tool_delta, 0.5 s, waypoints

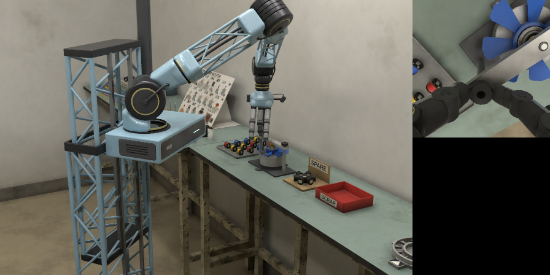R 236 644 2197, 0 100 0, -21 0 -98, 22, tips 0 -24 175, 30 99 175, 0 22 177, -30 99 175. Base. Camera 793, 0 30 96, 100 1 0

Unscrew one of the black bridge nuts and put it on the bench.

R500500499500500538506t500496500i500500500m500504500r500500500 B500500500
